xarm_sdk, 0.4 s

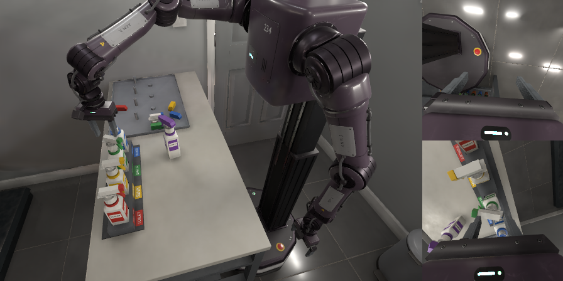R 639 -95 1082, 1 -1 -100, 96 -30 1, 52. L -59 281 568, -1 0 -100, 0 100 0, 110. Base. Camera 453 595 1625, -20 -70 -69, -96 28 0
right.set_servo_cartesian([639.1, -95.0, 1082.0, 179.6, 0.3, 72.8])
right.set_gripper_position(399)
left.set_servo_cartesian([-58.9, 281.2, 568.4, -179.8, -0.8, 180.0])
left.set_gripper_position(850)
base.move(0.0, 0.0, 0.0)

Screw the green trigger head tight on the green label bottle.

right.set_servo_cartesian([638.7, -95.2, 1072.5, 180.1, 0.6, 117.5])
left.set_servo_cartesian([-58.7, 280.8, 568.1, -179.8, -0.7, 180.0])
